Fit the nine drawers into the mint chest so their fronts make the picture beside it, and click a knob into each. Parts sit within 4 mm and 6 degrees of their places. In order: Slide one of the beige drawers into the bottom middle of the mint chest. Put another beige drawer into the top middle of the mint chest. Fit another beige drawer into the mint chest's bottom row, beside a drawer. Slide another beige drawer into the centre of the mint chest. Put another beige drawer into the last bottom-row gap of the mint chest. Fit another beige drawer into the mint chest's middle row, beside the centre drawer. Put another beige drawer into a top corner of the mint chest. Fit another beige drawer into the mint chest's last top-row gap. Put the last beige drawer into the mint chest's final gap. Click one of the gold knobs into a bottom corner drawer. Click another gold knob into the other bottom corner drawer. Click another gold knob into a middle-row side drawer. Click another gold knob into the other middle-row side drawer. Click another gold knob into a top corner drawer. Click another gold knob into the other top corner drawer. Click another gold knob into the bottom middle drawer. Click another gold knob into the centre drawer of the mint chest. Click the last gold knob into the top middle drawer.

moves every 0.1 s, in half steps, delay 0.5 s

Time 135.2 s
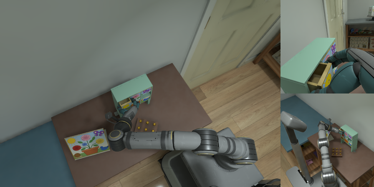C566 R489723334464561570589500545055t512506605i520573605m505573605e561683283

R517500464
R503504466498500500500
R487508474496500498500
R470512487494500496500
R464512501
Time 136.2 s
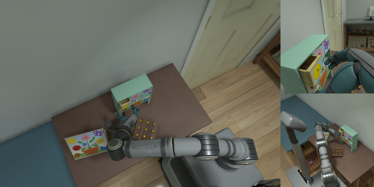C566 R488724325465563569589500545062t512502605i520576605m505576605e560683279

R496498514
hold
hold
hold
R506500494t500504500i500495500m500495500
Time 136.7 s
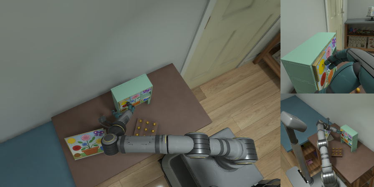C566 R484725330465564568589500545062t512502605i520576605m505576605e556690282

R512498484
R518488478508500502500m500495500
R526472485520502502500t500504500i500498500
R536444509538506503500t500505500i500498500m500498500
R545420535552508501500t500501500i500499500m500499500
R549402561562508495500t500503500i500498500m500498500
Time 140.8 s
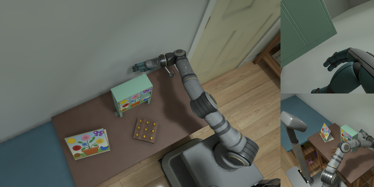C566 R506736385430571499432433471050t512508605i520571605m505571605e569695322

R421512462
R413510460
R423508464
R441506473
R464502483
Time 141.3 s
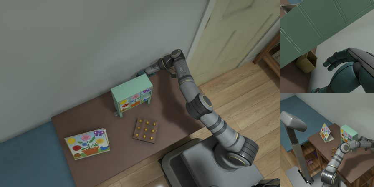C566 R512753385456590500415459468050t512508605i520571605m505571605e566701322

hold
hold
hold
hold
R504516500
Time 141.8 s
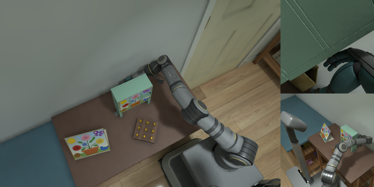C566 R494756377458591500414460467050t512508605i520571605m505571605e562703318

R504534498500502502500
R504552498e492524496
R502558498
R502554500
R502544502
R502526502
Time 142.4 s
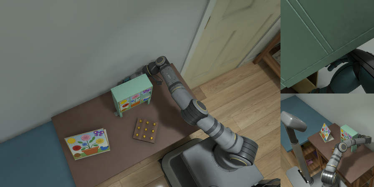C566 R493758376458591500414460467050t512508605i520571605m505571605e561704317

hold
hold
hold
R514500504
R530500513
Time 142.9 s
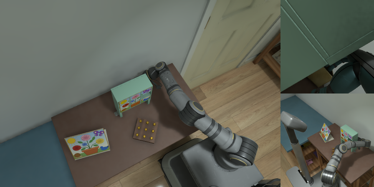C566 R493769376457590500414460468050t512508605i520571605m505571605e560709318

R548498521
R561498529
R569498532
R573500534
R575500534
R575500534500498498500
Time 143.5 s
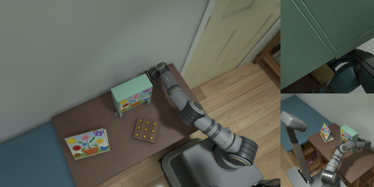C566 R494770377457590500414459468050t512508605i520571605m505571605e560710319

R573498534
R573498534
R573500534500500500500e523510527
R575500534
R575500528
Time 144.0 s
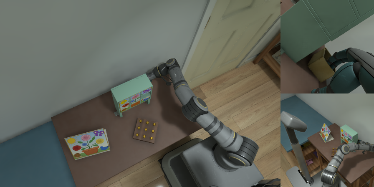C566 R509770384457590501414459468051t512508605i520571605m505571605e564709323

R576498522
R570498506
R564498489
R557498475
R551500469
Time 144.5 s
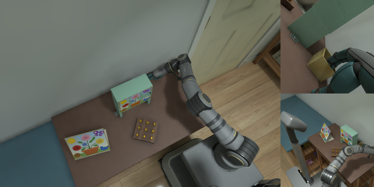C566 R525770391457590500414460468051t512508605i520571605m505571605e570710329

R549500467
R549500463
R551498461e502470490
R553498459e512460492
R555500457e518456494
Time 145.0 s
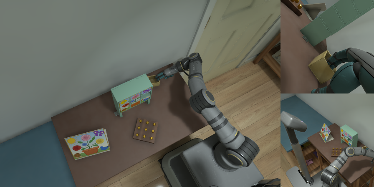C566 R540770391457590501414460468051t512508605i520571605m505571605e573708331

R557500457e524456497
R559500455e524458497
R559498455e530458499
R561498453e530460499
R561500453e528466499
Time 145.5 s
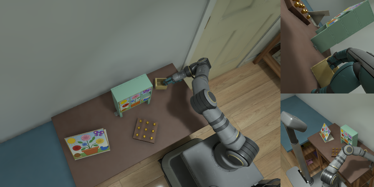C566 R551770383457590501414460468051t512508605i520571605m505571605e572701328

R561500453e532466499
R559500455e532470499
R553498461
R541498471
R520496484
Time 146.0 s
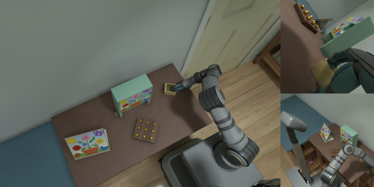C566 R564770373457590501414460468051t512508605i520571605m505571605e578692327

R504492498
R498474502
R498454502
R500434502
R500428502
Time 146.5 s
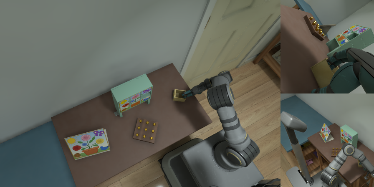C566 R576770364457590501414460468051t512508605i520571605m505571605e584686327

R500446500
R500472500
hold
hold
hold
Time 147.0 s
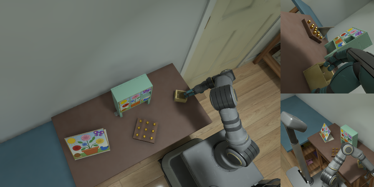C566 R576763364458591501414460468051t512508605i520571605m505571605e585682324

hold
hold
hold
R498500500
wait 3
R496498504500508498500t500497500i500503500m500503500
R490498506498520496500t500491500i500509500m500509500
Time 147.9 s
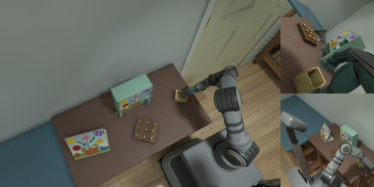C566 R576756364457591501414460468051t512508605i520571605m505571605e586678321

R482496510498532492500e491478466
R476496513498542488500e489470454
R470494517500552486500e491462438
R466496519502558484500
R466496517504560484500
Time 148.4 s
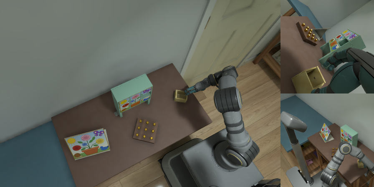C566 R575756364458591501413460470053t512507605i520572605m505572605e586677320

R468498515504558486500
R472498511502556488500
R474500509502554488500
R476500507502552488500e523476441
R476502505500552488500
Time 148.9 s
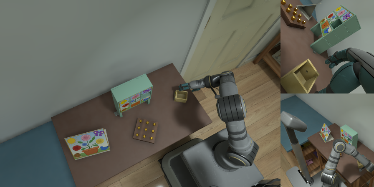C566 R570756368470594515405469502068t512499605i520580605m505580605e584671310

R478502503500554488500
R480502502498556488500
R482504500496560488500
R480504498494564488500
R480502496492566488500
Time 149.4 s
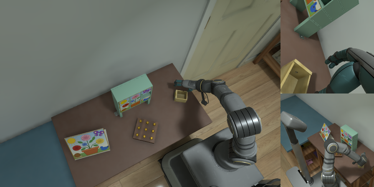C566 R564755370487596525411478541068t512499605i520580605m505580605e588663295

R480500494492568488500
R484500492492568488500
R486500492492566486500
R488502490490564486500
R492502488490562486500
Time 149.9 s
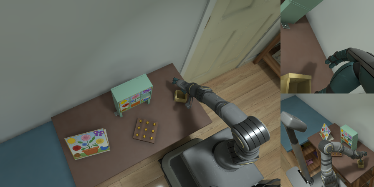C566 R560756370507597524436486576068t512499605i520580605m505580605e590661286

R494502488492558488500
R496502488494550488500
R498504492496540490500
R500506496496530492500
R500504500498518494500
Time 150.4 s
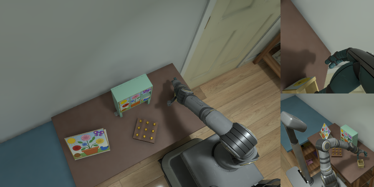C566 R557756368525596509480496598068t512499605i520580605m505580605e582665281

hold
hold
hold
hold
hold
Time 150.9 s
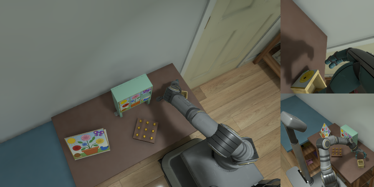C566 R556757365533594496513500599068t512499605i520580605m505580605e573671282

R502498502
R504498502
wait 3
R506524502
R512550500500502502500t500502500i500498500m500497500
R518564498t500504500i500495500m500495500
R518560498
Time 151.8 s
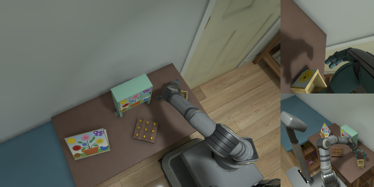C566 R556757365534594495515500599068t512499605i520580605m505580605e572672283

R514540500t500504500i500495500m500495500
R508520500t500503500i500495500m500495500
Rt500504500i500495500m500495500
Ri500495500m500495500
Rt500504500i500495500m500495500
